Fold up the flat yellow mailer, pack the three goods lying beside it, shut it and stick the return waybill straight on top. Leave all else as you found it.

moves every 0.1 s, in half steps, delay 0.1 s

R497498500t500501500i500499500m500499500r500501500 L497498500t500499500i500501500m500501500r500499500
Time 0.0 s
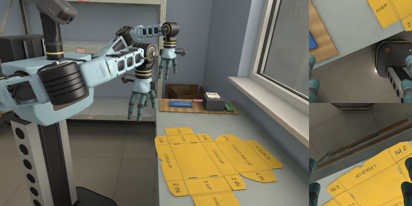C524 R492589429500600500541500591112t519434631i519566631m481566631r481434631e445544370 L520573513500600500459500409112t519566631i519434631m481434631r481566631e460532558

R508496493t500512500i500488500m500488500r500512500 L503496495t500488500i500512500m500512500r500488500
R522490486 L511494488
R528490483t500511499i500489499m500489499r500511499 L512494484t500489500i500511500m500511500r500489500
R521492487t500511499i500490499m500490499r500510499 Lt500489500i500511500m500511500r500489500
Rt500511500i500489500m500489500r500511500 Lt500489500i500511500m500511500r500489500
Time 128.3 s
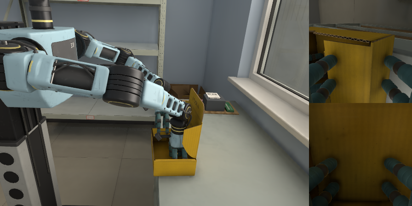C524 R527638419502600500493500600060t519462631i519538631m481538631r481462631e483546369 L513627454503581442495558581060t518538631i519462631m481457631r481538631e458558534

hold
Lm500501500
L503506497507500502500m500511500
Rt499501501 L507510496518500503500m500512500
L509512495528500502500t500499500i500501500m500500499r500499500
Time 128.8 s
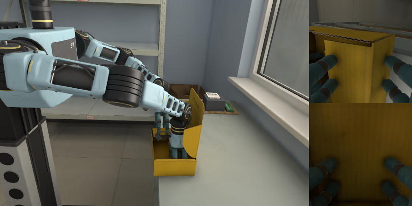C524 R527638419502600501493499600060t519462631i519538631m481538631r481462631e483546368 L513627454504582443495557582060t518538631i519462631m481461631r481538631e459557534

L512514495534502502500t500493499i500510499m500504499r500490499
L513514497534502502500m500505499
Ri500503501 L514514498534500502500t500493499i500510499m500508499r500490499
L516514497535500501500t500495500i500508499m500508499r500492499
L516518497536500498500
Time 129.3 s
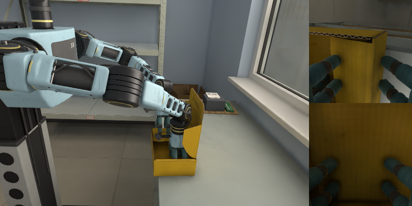C524 R527638419502600501493500600060t519462631i519538631m481538631r481462631e483546368 L515629454502592462495538592048t518533630i519468631m481467631r481532631e465556529

L516520497537500497500e537488454
L516524500537500497500
Rt499501502 L516524500537498497500m500501500
L514524501537498497500m500501500
L510520499530500495500t500494499i500508499m500506499r500493499
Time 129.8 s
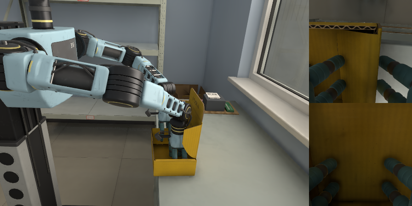C524 R527638419502600500493500600060t519462631i519539631m481538631r481462631e483546368 L517633454503599487495514599041t518529630i519472630m481472630r481528630e472554519

L507512499519500497500
Rt499500501i500502501 Lt500495500m500506500r500493500
L504504499t500496500i500506499m500505500r500492499
Lt500495499i500507499m500505499r500491498
Lt500495499i500508499m500506499r500491498
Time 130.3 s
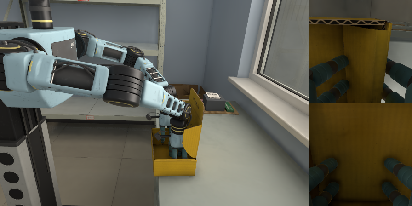C524 R527638419502600500493500600060t519462632i519538631m481538631r481462631e483546369 L518635455505600500494500600031t518524630i519477630m481478630r481524630e475554514

R502502499500500500500 L503502497500500500500t500495498i500508498m500507498r500490497
Rt499500500 Lt500494499i500508498m500507498r500489497
Ri500502500 L502500496t500494499i500508498m500506498r500488497
Lt500490498i500511497m500510497r500485496
Li500513496m500512496r500484495
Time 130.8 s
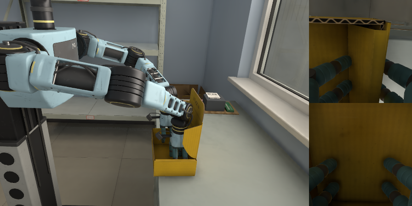C524 R528638419501600500493500600060t518462632i519538632m481538631r481462631e483546369 L519636455505600501494499600023t518522630i519482629m481482629r481521629e475554514

R497508497 Li500512496m500511497r500486496
R496520495500500494500 L495500494500502500500t500496499i500507498m500505499r500492498
R495528494502500493500t500502500 L495500494501502502500t500498500i500503499m500502500r500495499
R496530493502500493500t501502500 Lt500500501i500501500m500499500r500497500
L498502494i500499500m500498500r500499500
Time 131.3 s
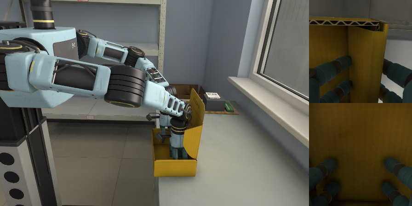C524 R528638419503600500493500600061t518461631i519538631m481538631r481462631e483545368 L519635455506600501494499600022t518520630i519482630m481482629r481520630e475554513

Lt500501500i500498501m500497501r500499500
Li500498501m500497501r500500499
Lt500501500i500498501m500497501r500501500
Ri500500501
Ri500499502 Li500499500m500498500
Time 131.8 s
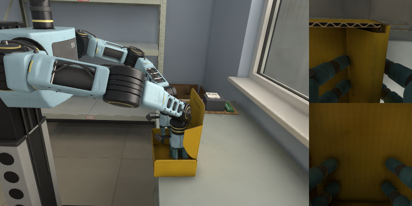C524 R528638418504600500492500600061t518462630i519540630m481538631r481462631e483545368 L518635455505600501495499600027t518523631i519479631m481479630r481522630e476554513

Lt500499500i500501500m500500499r500497500
L500500503494500500500t500493498i500510497m500509498r500489497
Rt501500502 L499498508486500499500t500486495i500521492m500519493r500479492
Ri500498502 L501498510480502499500t500482493i500527488m500525490r500473488
L501496510480502499500i500523489m500521491
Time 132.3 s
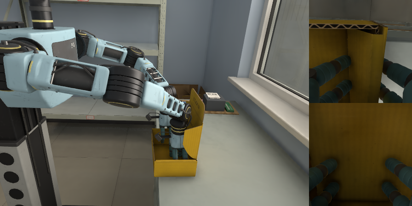C524 R528638418504600500492500600061t518462630i519540631m481538631r481462631e483546368 L518635455505600499495502600021t518520630i519482630m481483629r481519630e475554515

L499496508480502499500t500487495i500523489
R496530495t501500501i500498501 L500494506482500500500m500517492r500480491
L500492503482500500500t500493497i500511494m500510495
Rt501501501 L501492504483502499500
L500492506482502500500
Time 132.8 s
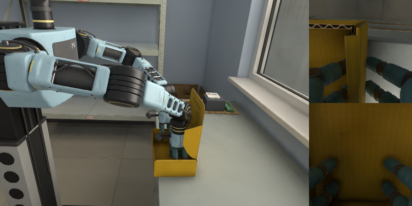C524 R528638419503600500492500600061t518461631i519538631m481538631r481462631e483545368 L518636457506599485495516599005t518512627i519492627m481491627r481512628e471555521

L500492506483502499500
L500492506486500499500i500513493m500511494
Lm500512494r500485493
Li500514492m500513493
Rt501501501 Li500515492
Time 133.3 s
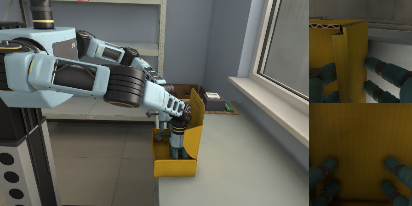C524 R528638419503600500492500600061t519461631i519539631m481538631r481462631e483545368 L518636458506596474496526596005t518511627i519490628m481489628r481511627e467556525

Lt501495498
Ri500498502
Rt501502501 L501494502506500500500
Ri500497501 L500496500517500501500
Ri500497501 L500498497531500502500
L500502497538498501500
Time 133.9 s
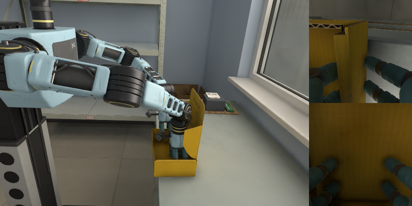C524 R528638419504600500492500600061t519462631i519539631m481538631r481462631e483545368 L518636458506597478496522597005t519511627i519490628m481490628r481510628e468556525

Rt501502500 L502504496537498502500
L500508497528498502500
L502510499520500501500
Ri500496501 L500514500516500500500i500513493m500512494r500485492
L500518500513500499500
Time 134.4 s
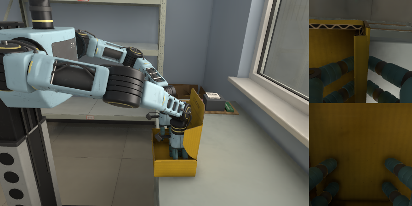C524 R528638419504600501492500600061t519462631i519539631m481538631r481462631e483546368 L518636457505600499495501600004t519511627i519491627m481491627r481511628e474555516

L501520502513500502500i500512494m500511495
Ri500495501 L501522502510500502500
Rt501501501 L501520502507500502500i500512494m500511494
hold
Lm500511495
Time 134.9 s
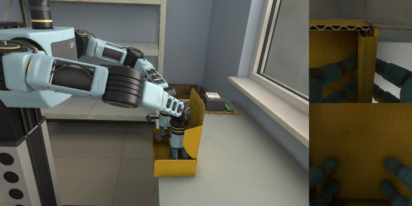C524 R528638419504600501492500600061t518462631i519539631m481538631r481462631e483546368 L518637457505600506494494600004t519512627i519492626m481491626r481511627e475555513

hold
Ri500494501
Rt502501502 Lt500495498i500510496m500509496r500488494
L500510503496502501500t500498499i500504498m500503498r500495498
R496530495 L501502504490502501500t500501500i500499500m500499500r500501500e495492518
L501492504484502500500t500502500i500498500m500498500r500502500
Rt501502501 L501482504483500499500
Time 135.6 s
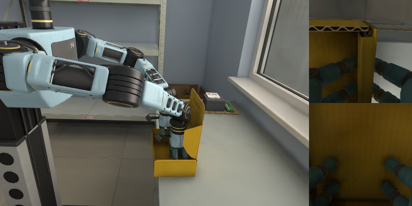C524 R528638419504600500492500600061t519462631i519539631m481538631r481462631e483546368 L518637457505600504495496600006t519512627i519490626m481490626r481512627e475555513

Ri500494501 L500458503485500498500r500501500
L500436503489500496500
L500420503490500495500
L501418504489502496500i500502499
L504418520473502494500m500502499
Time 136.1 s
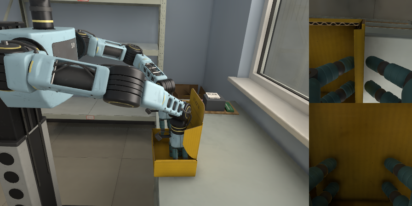C524 R528638419504600500492500600061t519462632i519539631m481538631r481462631e483545368 L518628458507600494495506600010t519514627i519487627m481487626r481513627e473551521

Rt501502500 L509424540454504495500i500503499
L513432558437506494500t500503502i500496502m500497502r500504502
Ri500493500 L517442565428508494500t500505503i500493504m500493504r500506503
L515460551445506495500t500506503i500491504m500492504r500507503
Rt501503501 L512478529468502496500t500505502i500493503m500493503
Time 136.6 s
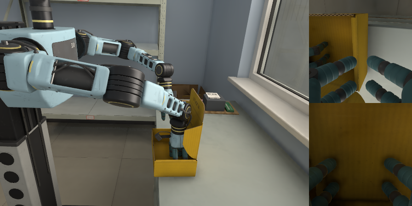C524 R528638419504600501492500600061t519461631i519538631m481538631r481462631e483546368 L519612465510592463499538593014t519517629i519486628m481486627r481516629e460547537

Ri500494501 Li500495502m500495502r500503501
Rt501504501 Lr500502501
Rt501504501 Li500498501m500498501
Rt501504501
Lr500501500
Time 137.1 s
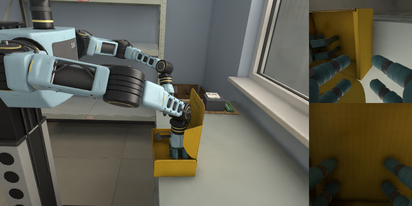C524 R528638419504600500492500600061t519461631i519539631m481538631r481462631e483545368 L521609469511586450501550586027t519521630i519479631m481478631r481522631e455548541

Lt500501501
L499502498
Rt501504501
Ri500493501
L500502497
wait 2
L530506522493480501500t499494500i500505500m500505500r500495500
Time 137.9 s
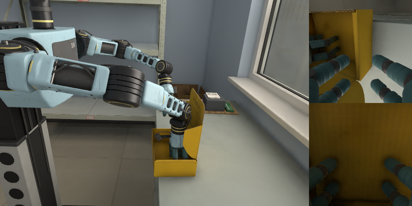C524 R528638419504600500492500600061t519461631i519539631m481538631r481462631e483546368 L520609469511586450501550586028t519522631i519478631m481478631r481522631e454548541

Rt501505501i500492501 L561512548486460505500
L585516570478444506500t500494500i500505500m500505500r500495500e493504504
L593516576478438506500t500499500i500502500m500502500r500498500
L595516569478438506500t500493498i500510497m500510497r500490497
L591514553480442504500t500499500i500502500m500502500r500497500
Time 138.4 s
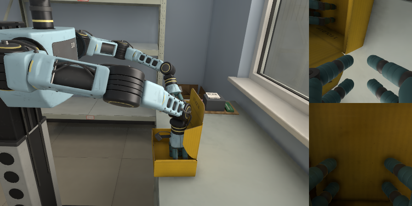C524 R528638419504600500492500600061t519461631i519538631m481538631r481462631e483545368 L534611480524580446474559576016t519516631i519483631m481483631r481517631e454549541

L579510511486458502500t500494498i500508497m500508497r500492497
L560506469493476501500t500502500i500498501m500498501r500502501
L534504436
L511500427500496500500t500503501
L478500445
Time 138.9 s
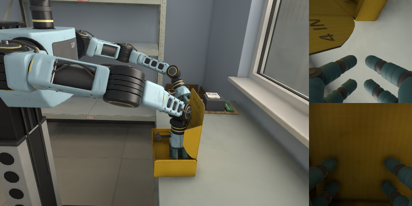C524 R528638419504600500492500600061t519462631i519539631m481538631r481462631e483545368 L547613478535577446456564563011t518514630i519487631m481487630r481513630e459552536

Ri500491501 L453498464
L439498476i500499500e472482529
L438498472e473484526
L445498458e483486517
L451500447i500499500
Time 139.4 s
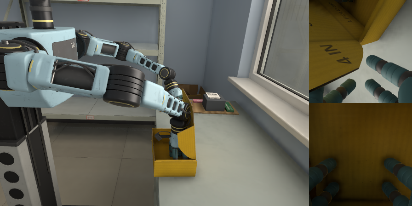C524 R528638419504600500492500600061t519461631i519538631m481538631r481462631e483545368 L538612471536576446456565562012t518515631i519486631m481486631r481514631e456550539

Rt500506500 L460498436501500502500
L471496430504500505500i500496501
L478496426508502506500i500495502
L488494425511502506500i500494502
Rt501506500 L507496435512508508500
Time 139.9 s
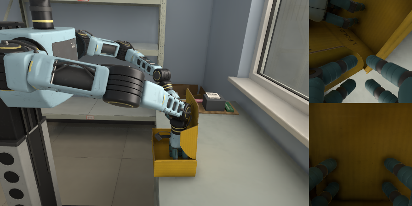C524 R528638419504600501492500600061t518462631i519539631m481538631r481462631e483546367 L530612458534578448455562564011t518515631i519488630m481486631r481514631e458549538

L526498448512514508500i500494502
L543502458512520508500i500497501m500496501
L548502464511520506500i500501500m500493503
L536502474507514505500m500491503
Rt501506501i500490500 L521500484504508502500i500503499m500490503
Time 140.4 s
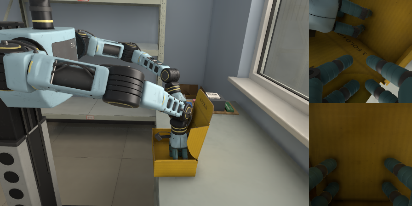C524 R528638419504600501492499600061t518462631i519539631m481538631r481462631e483546367 L535612449525584452459554573016t518515631i519483632m481491629r481514631e468549528

Rt501506501 Lm500490503
Lm500489504
Lm500489504
Rt501507501 Lm500488504
Lm500488503
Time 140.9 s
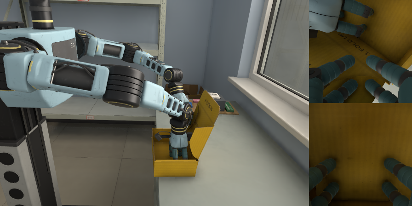C524 R528638419504600500492500600061t518461631i519538631m481538631r481462631e483546368 L537612448524585453460553575013t518515631i519485631m481488630r481514631e470550525

L497502497m500488503
L473502497m500488503
L448502498e480492528
Rt501507501 L425502499503504500500e473488536
L416500501509512498500m500496501e473482536
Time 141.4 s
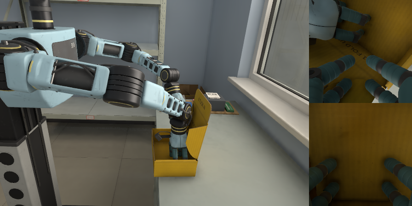C524 R528638419504600500492500600061t519462631i519538631m481538631r481462631e483546368 L531612448524585453460553575013t518515631i519485631m481479633r481514631e468549528

L419502507524528495500m500499500
L427502511539546490500m500502499
Rt501508500 L439502516552558487500m500505498
L449502515553560485500m500507498
L470500511539544490500
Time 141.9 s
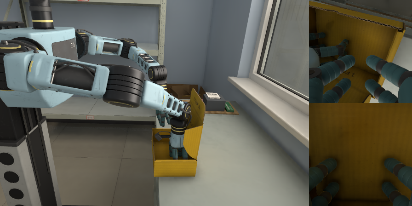C524 R528638419504600500492500600061t519462631i519539631m481538631r481462631e483546368 L516612450520592467485536592013t518515631i519485631m481480632r481514631e465545532

Ri500489500 Lm500504499
L497502503508508501500
L500502500
Ri500488501
Rt501506501i500489501m500502500r500499500
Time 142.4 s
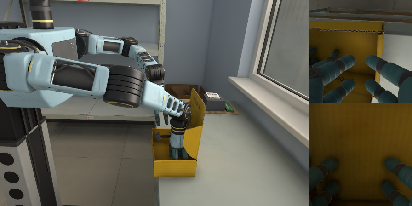C524 R528638419504600500492500600061t519462631i519539631m481538631r481462631e483546368 L513612452518595477500524597013t518515631i519485631m481485631r481514631e467543530

R496520495t501505501i500490501r500498500 L494496511
R496506495t501504501m500502500 L484488530
R497494503501502492500i500491501 L474482549
R502484514501504483500t501503500 L469480559
R507482529502504475500t501501500i500494500 L469482564503500500500
R511482543501504467500t499497499i500501499e501472526 L470484566
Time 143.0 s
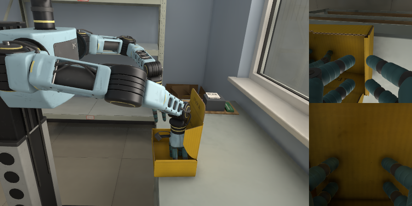C524 R528637419506600500493500600052t519465632i519533632m481540631r481460631e483544367 L510610459518595477500524597013t518515631i519485631m481485631r481514631e462542536

R515490548502504469500t499495499i500507499e501482541 L473488569506502500500
R518496542502502475500i500508499 L477492571506502500500
R523500530502502485500 L480494571507502502500
R529502518502502490500i500504500 L481494570507502502500
R535502507502502496500 L483494568506502500500
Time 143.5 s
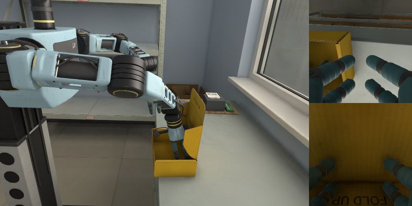C524 R532635428525597501495500600061t519460631i519538631m481540631r481460631e483540373 L504607474518596479501521598013t518515631i519485631m481485631r481514631e450539545

R540500500502504499500 L480494568507502499500
R546498497 L480494568
R546500497500506500500 L481492570507502502500
R543500497 L481492570507502502500
R534500497 L481492570508502501500
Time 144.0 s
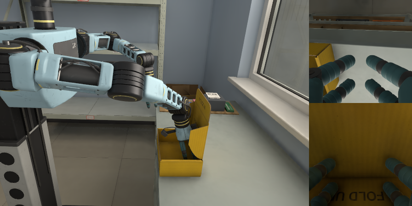C524 R541635429526596501498500600063t519460631i519540631m481540631r481460631e482545378 L501606488518597483502517598013t518515631i519485631m481485631r481514631e437538551

R523500496500502497500 L484496554
L489498533
hold
hold
hold
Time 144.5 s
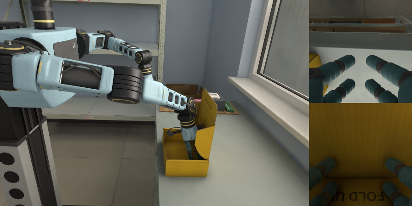C524 R546635429527596500499500600063t519460631i519540631m481540631r481460631e481549381 L498605499518597486503514599013t518515631i519485631m481485631r481514631e429537553

L497498497
hold
R496496498
R495496497
hold
hold
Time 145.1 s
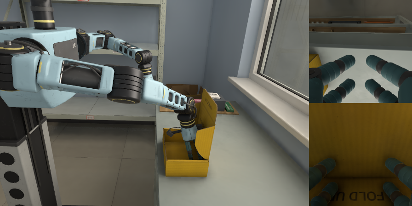C524 R546635429527596500499500600063t519460631i519540631m481540631r481460631e481548381 L498605499517597486503514599013t518515631i519485631m481485631r481514631e429537553

hold
R470478499
R442456497501500502500e516438454
R419426486504498507500e518410426
R411408468508498512500e509400410
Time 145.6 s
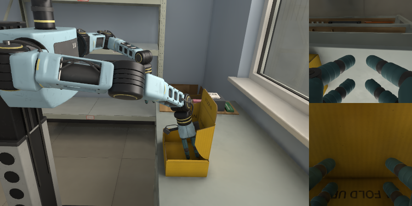C524 R541631429527596500499500600063t519460631i519540631m481540631r481460631e482544377 L498605499517597486503514599013t518515631i519485631m481485631r481514631e429537553

R415400442509498516500
R424406415510498518500
R437426380510498515500
R448448352511498512500e451460344
R449464338509498508500e435468347
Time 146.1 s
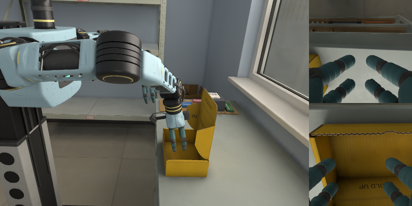C524 R525613414518598507498493600064t519460631i519540631m481540631r481460631e482525354 L498605499517597486503514599013t518515631i519485631m481485631r481514631e429537553

R441474339e417490344
R431480345505500503500e401510350
R422484350e384536355
R419486353503500500500
R418488354502500499500
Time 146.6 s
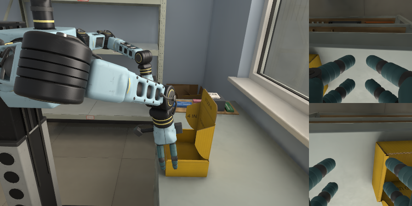C524 R513608381516598513498488599064t519460631i519540631m481540631r481460631e464524321 L498605499517597486503514599013t518515631i519485631m481485631r481514631e429537553

R418488354502502499500
R421488364502502499500
R441492402
R467496450500500500500
R488500484
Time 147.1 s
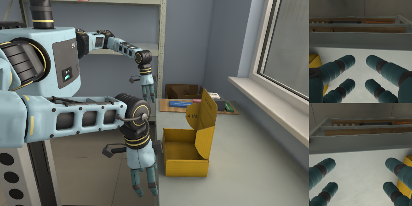C524 R498605355518597515498485599064t519460631i519540631m481540631r481460631e431533301 L498605499517597486503514599013t518515631i519485631m481485631r481514631e429537553

hold
hold
hold
B500502497
B500509489
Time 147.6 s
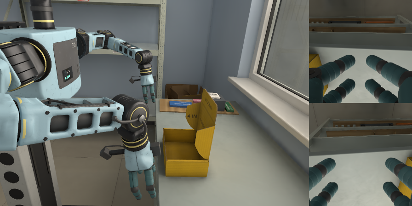C524 R497605354518597514498486599064t519460631i519540631m481540631r481460631e429534300 L498605499517597486503514599013t518515631i519485631m481485631r481514631e429537553

B499520477
R498498504 B499531464
B499541453
B500550443
B500557434
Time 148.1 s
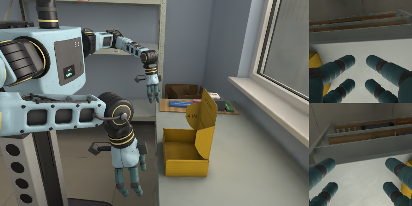C524 R488605357520597512509486599064t519460631i519540631m481540631r481460631e417534309 L505605501516597484514513598013t518515631i519485631m481485631r481514631e441537561

B501562427
B501565423
B501567421
B501567421
B501566423
